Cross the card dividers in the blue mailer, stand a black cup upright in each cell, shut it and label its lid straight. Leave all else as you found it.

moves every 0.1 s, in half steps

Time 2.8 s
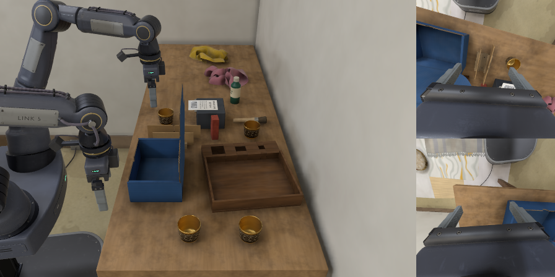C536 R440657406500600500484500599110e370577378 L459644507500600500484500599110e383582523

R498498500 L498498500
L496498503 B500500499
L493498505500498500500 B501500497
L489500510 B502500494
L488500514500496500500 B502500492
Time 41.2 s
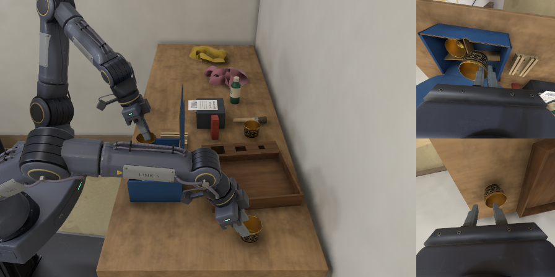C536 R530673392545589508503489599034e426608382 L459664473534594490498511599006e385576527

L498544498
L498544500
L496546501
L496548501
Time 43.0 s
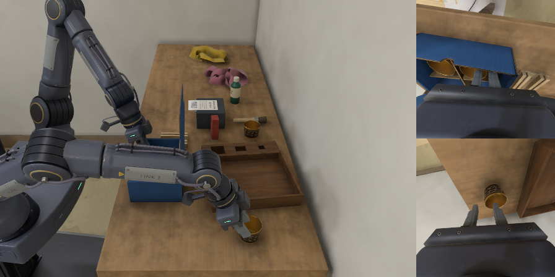C536 R531676393546589508503489599034e426609382 L458681473534593489498513599013e394577521

R521546507 L499444504
R521540503500500498485 L498436502
R512528502 L498442500
R508516501 L498454500
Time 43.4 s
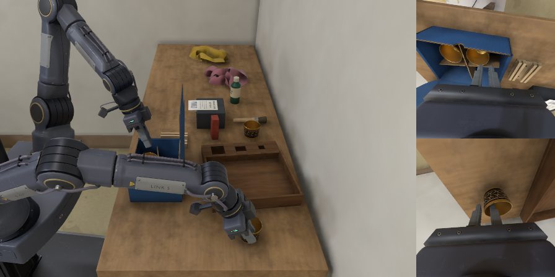C536 R535683393546588508503489599019e431615383 L458670474534593489498513599013e387576525

L498472498
L498484498
L498494500
hold
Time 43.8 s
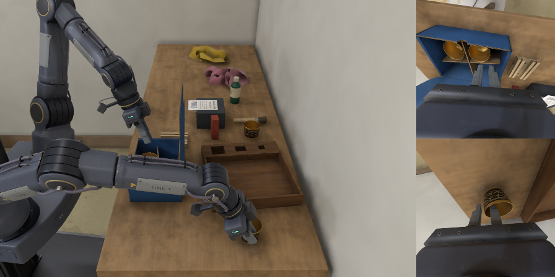C536 R535684393546588508503489599019e431616384 L458666473534594489498513599013e385576526

hold
R498498500500500500481
hold
L498498500
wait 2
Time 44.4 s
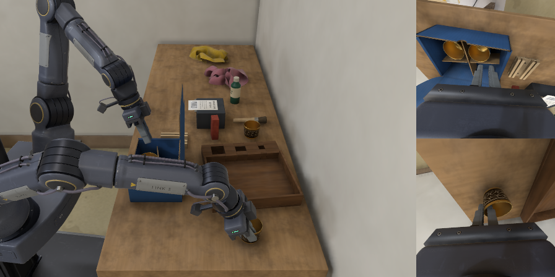C536 R535684393546588508503489599008e431616384 L458666473534594489498512599013e385576526

R498500500
hold
hold
R496476501 L507496523500496500500
R490450499 L515494550500492500500
